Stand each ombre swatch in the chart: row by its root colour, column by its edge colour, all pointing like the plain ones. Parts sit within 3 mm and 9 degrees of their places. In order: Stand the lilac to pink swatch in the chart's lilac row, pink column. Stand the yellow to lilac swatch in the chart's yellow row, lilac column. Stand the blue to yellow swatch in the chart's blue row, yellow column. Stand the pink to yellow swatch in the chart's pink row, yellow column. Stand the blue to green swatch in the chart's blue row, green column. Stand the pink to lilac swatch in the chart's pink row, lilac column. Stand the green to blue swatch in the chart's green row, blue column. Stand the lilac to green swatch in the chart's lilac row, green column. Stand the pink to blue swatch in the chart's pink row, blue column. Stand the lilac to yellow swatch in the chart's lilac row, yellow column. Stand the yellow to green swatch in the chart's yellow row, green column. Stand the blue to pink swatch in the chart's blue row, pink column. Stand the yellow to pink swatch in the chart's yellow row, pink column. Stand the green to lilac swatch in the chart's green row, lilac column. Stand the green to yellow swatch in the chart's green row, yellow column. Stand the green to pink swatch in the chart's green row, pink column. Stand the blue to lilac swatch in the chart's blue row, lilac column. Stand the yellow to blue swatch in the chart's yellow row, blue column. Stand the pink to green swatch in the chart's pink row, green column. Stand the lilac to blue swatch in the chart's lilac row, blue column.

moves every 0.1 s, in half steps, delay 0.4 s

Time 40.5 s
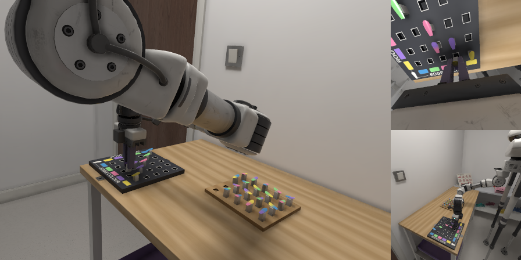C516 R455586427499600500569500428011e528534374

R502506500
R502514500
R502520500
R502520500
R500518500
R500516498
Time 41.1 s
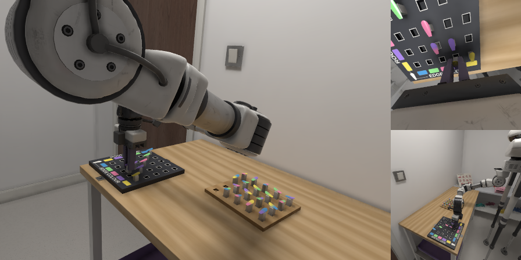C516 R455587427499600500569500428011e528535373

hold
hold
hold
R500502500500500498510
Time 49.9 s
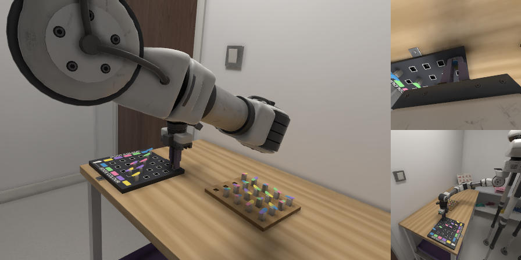C516 R489591447500600500569500428011e535530369

R502480500
R504462500
R514454499
R530460495500502500500
R563470490
R589480485500504500500
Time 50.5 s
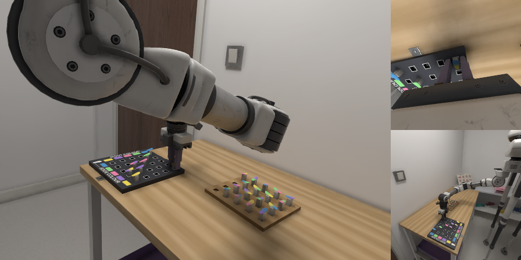C516 R489590447500600500569500428021e535530369

R605490481500504500500
R605496481500504500500
R603500484500504500500
R603500484500506500500
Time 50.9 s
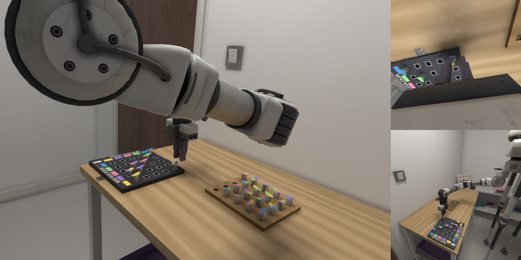C516 R495582446500600500569500427021e539526366

R603500484500506500500
R605500483500506500500e517500466
R603500484
R597502482500504498500
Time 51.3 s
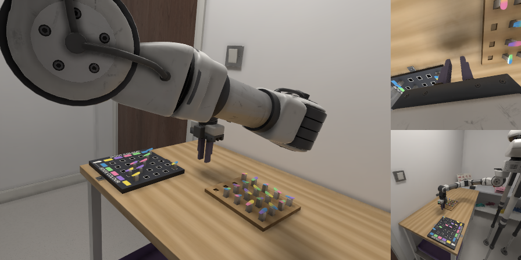C516 R516581442500600500566500425021e546524356

R573506487
R545510491
R520512498500502500500
R506510499
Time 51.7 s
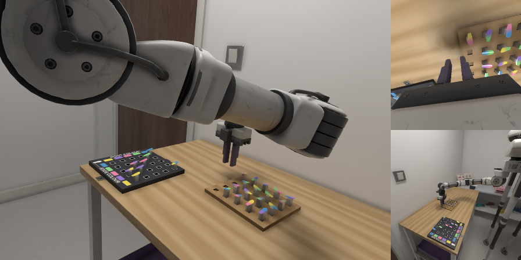C516 R537581439499600500564501423021e550523349

R500506500
hold
hold
hold
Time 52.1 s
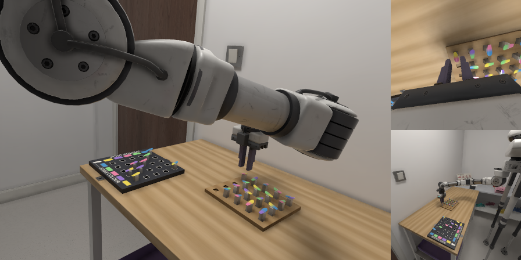C516 R547583437500600500562500422021e551523346

hold
R500522500
R498540500
R498544498
R498530500
R500516500
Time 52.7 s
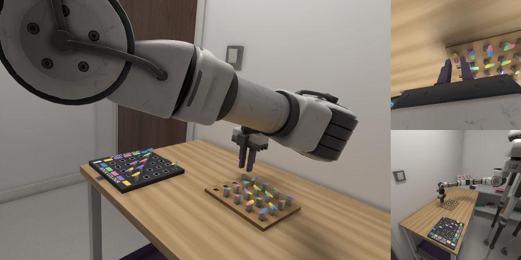C516 R548584437500600500562500421021e551523346

hold
hold
R500500500500500500487
hold
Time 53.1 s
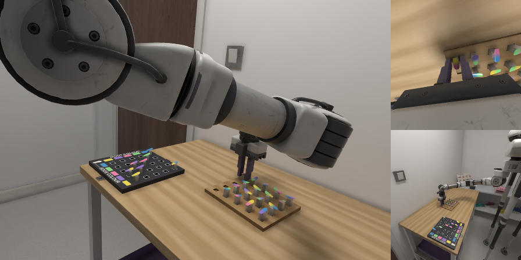C516 R547591437500600500562500421021e550526346

hold
hold
hold
hold
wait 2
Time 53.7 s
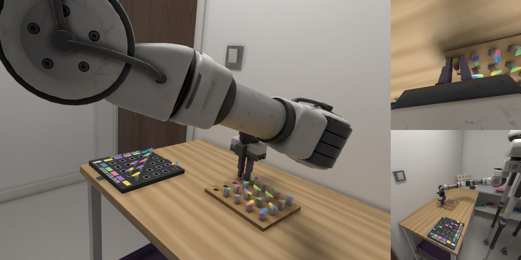C516 R547592437500600500562500421012e550527346

R500484500
R500468500500496500500
R494452499500484500500
R480448498498468500500
R454452499498442500500
R427464497498418500500
R415482497498402500500
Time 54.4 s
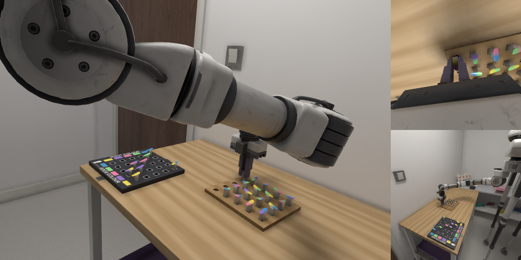C516 R547589437500600500563500422011e550525346

R415492497498394500500e495494515
R417498496500390502500
R417500496500390502500
R419500496498390502500
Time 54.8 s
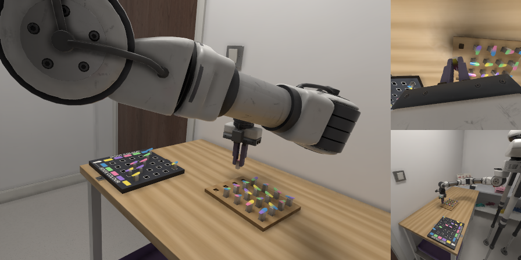C516 R539579436500600500587500450011e551520347

R417500496498390500500
R417500496500390500500
R417502496500390500500e485494532
R419500496498390502500e483494534
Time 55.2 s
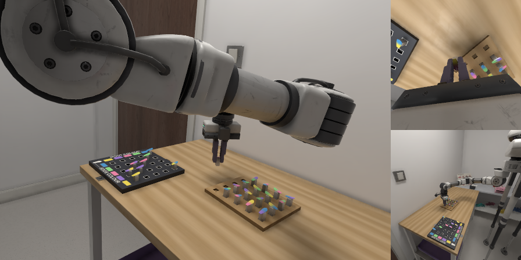C516 R522578436500600500597500523011e551518349

R419500496498390500500e482492536
R419500496500390500500e482486536
R417500496500390500500e476492541
R415502497498396502500
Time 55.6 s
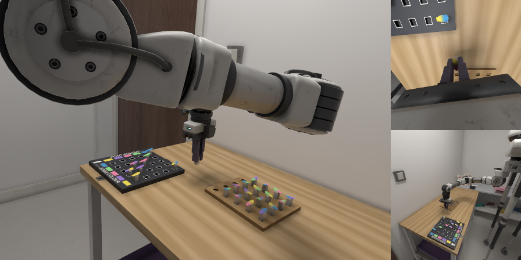C516 R505578435500600500554499584011e549515355

R417508498498406500500
R438518498500428500500
R464528498500454500500
R486534497500478502500
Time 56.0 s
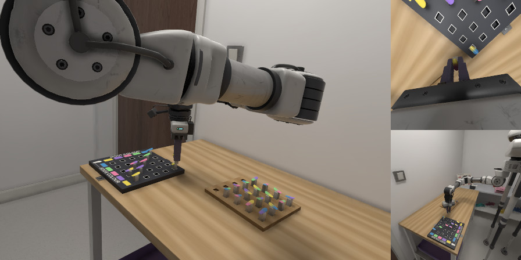C516 R489578434500600500479500598011e545513363

R496532500
R500520500
hold
hold
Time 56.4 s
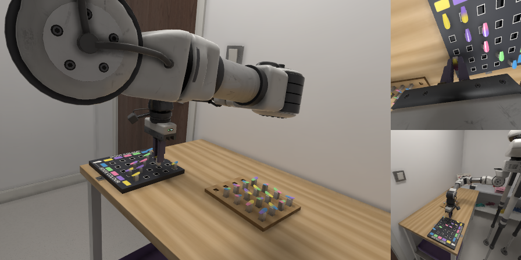C516 R476581434500600500433500575011e540513370

hold
hold
R500508502
R500516504
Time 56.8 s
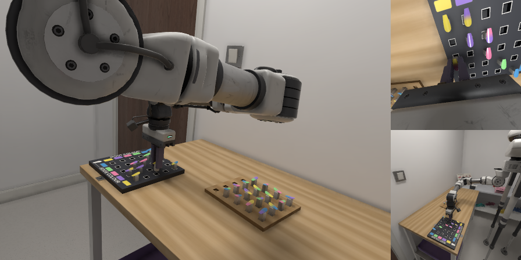C516 R475586433500600500431500572011e539515370

R500522502
R500518502
R500516500
R502516500
R502512500
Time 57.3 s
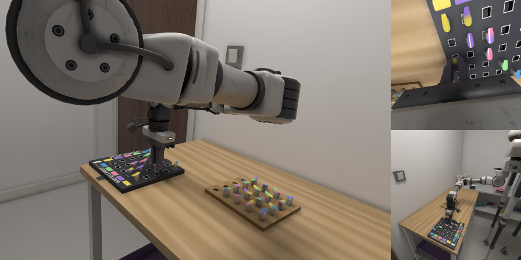C516 R475588434500600500431500572011e539516370

hold
R500502500
hold
hold
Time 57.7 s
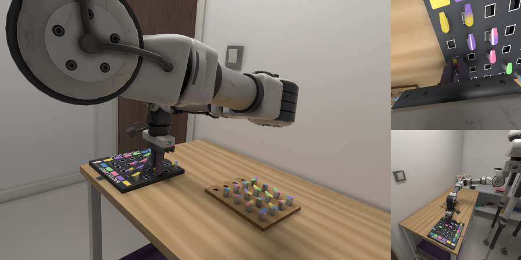C516 R475591434499600500431500572012e538518370

R500502500500500498510
hold
hold
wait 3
R500480500
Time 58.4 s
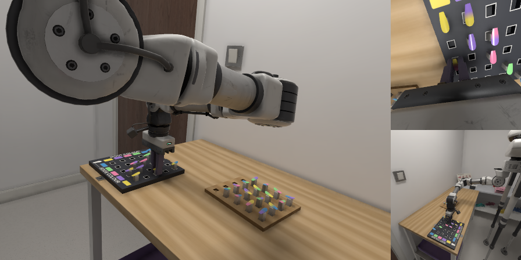C516 R475591434500600500431500572018e538518370

R502460500
R512452495
R529458487e522486476
R558470474500502502500e539488450
R583480462500504502500e549490429
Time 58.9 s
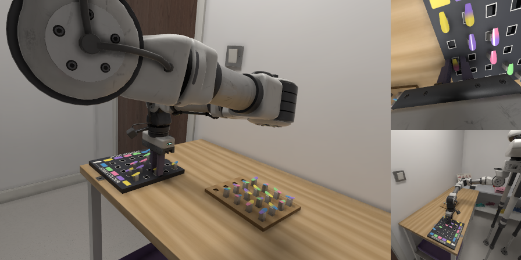C516 R475591434500600500431500572021e538517370

R594490454500506500500
R594496456
R594502456498504500500
R594502456498506500500
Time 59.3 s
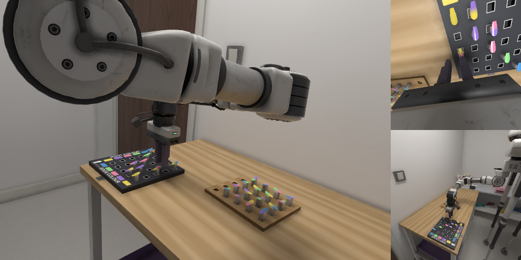C516 R481582431500600500431500573021e543514365

R594500456
R592500457500504500500e524494421
R592500457500504500500e520498420
R588502459500506500500e515500426
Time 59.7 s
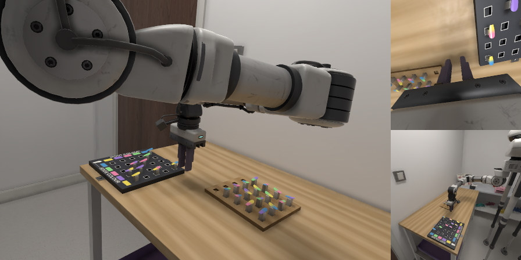C516 R500581423500600500434500575021e552511349

R569504469
R542510480
R517512492
R506512497
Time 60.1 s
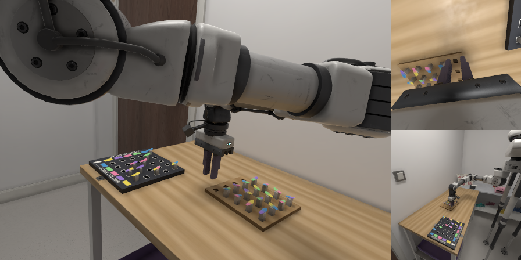C516 R519581414499600500436499577021e558510332

hold
hold
hold
hold
